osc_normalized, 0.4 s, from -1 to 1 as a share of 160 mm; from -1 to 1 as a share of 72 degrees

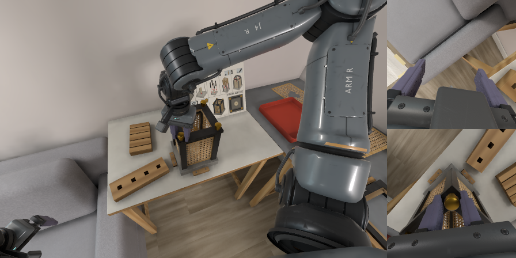R 389 -352 266, 0 0 -100, 97 23 0, 33. L 638 95 127, 25 -7 -96, 0 -100 7, 94. Base. Head -63 48. Camera 196 -70 684, 30 -59 -75, -89 -46 0

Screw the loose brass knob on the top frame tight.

[0.000, 0.000, 0.000, 0.000, 0.000, 0.000, 0.99, 0.000, 0.000, 0.000, 0.000, 0.000, 0.000, -1.00, 0.000, 0.000, 0.000, 0.000, 0.000]
